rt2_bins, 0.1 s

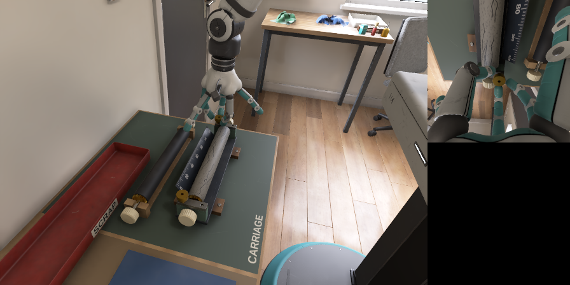R 539 -117 83, 0 0 -100, 66 -75 0, 31, tips 0 -24 147, 113 -36 129, 14 19 147, -14 19 146, -113 -37 129. Base. Camera 395 515 495, 19 -77 -61, -96 -27 4

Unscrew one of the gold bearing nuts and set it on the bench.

0 128 128 128 128 128 87 205 128 128 128 128 128 128 128 128 128 128 128 128 128 128 128 128 128 128
